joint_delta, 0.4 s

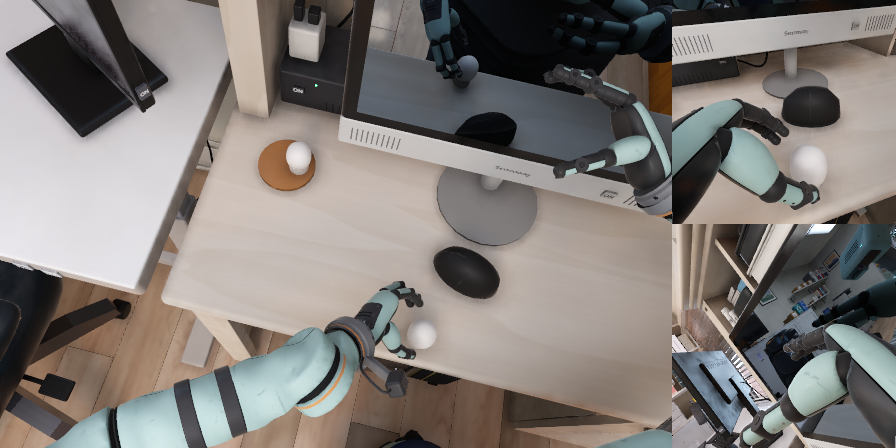R joints 3 73 51 142 62 -39 135, 468 -283 343, 54 84 5, 81 -54 24, 81, tips 13 -10 103, 18 89 104, 3 90 105. L joints 103 44 -79 123 -130 41 -102, 398 -122 60, -43 -49 -76, -76 65 1, 58, tips 13 -4 105, 18 -74 105, 3 -75 105. Torso joints 94. Camera 355 75 743, 30 -25 -92, -52 -85 6

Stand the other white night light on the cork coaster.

L475465494498429519534492t500496500i500502500m500502500
